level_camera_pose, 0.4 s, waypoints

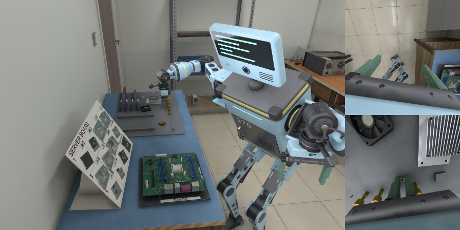R -63 728 1478, 0 100 0, -10 0 100, 13. L 391 526 556, 1 100 0, -98 1 17, 110. Base. Camera 751, 0 48 88, 100 1 0
R484682619500600500490500600013 L598632389501600500402501517110 B500500500

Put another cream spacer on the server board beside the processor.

R484681619500600500490500600000
